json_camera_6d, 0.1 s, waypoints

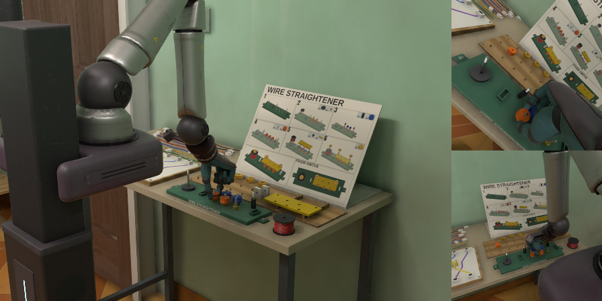R -30 115 1639, 0 95 30, 57 -24 78, 11, tips 16 29 124, 15 66 125, 7 45 64, -10 42 57, -22 41 52. Base. Camera 632, 0 -95 -30
{"arm": {"position": [-0.030, 0.115, 1.639], "rotation": [-0.821, -0.174, 0.544, 0.571, -0.243, 0.784], "gripper": 0.011, "thumb": [0.016, 0.029, 0.124], "index": [0.015, 0.066, 0.125], "middle": [0.007, 0.045, 0.064], "ring": [-0.010, 0.042, 0.057], "little": [-0.022, 0.041, 0.052]}, "base": [0.000, 0.000, 0.000]}

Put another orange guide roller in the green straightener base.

{"arm": {"position": [-0.029, 0.115, 1.639], "rotation": [-0.816, -0.177, 0.551, 0.578, -0.243, 0.779], "gripper": 0.000, "thumb": [0.016, 0.032, 0.123], "index": [0.015, 0.062, 0.125], "middle": [0.007, 0.045, 0.064], "ring": [-0.010, 0.042, 0.057], "little": [-0.021, 0.041, 0.053]}, "base": [-0.001, 0.000, 0.000]}
